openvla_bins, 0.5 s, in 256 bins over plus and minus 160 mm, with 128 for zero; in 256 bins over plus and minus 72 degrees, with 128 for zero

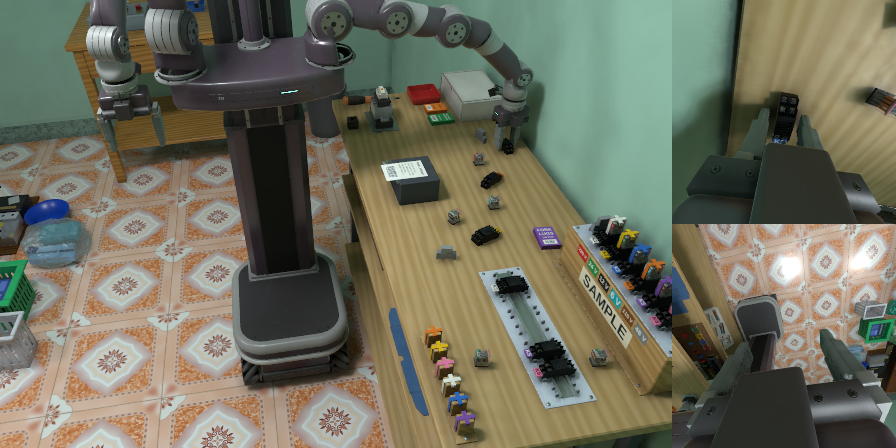R -436 -181 1252, 3 76 65, -99 13 -10, 94. L 520 -251 1747, 3 76 65, -96 20 -20, 40. Base. Camera 985, -3 -76 -65

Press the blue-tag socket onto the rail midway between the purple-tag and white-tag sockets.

128 128 128 128 128 128 255 128 129 129 128 128 128 0 128 128 128
